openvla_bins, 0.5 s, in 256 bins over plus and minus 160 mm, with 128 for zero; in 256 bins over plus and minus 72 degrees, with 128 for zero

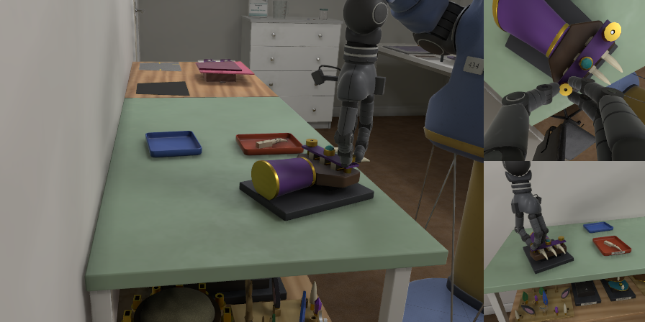R 208 -16 946, -3 94 35, 44 -30 84, 13, tips 0 -19 176, 15 16 177, -15 17 178. Camera 1225, 3 -94 -34

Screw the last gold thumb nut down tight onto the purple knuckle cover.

127 127 130 125 211 159 0 128 128 128 128 128 128 128 128 128
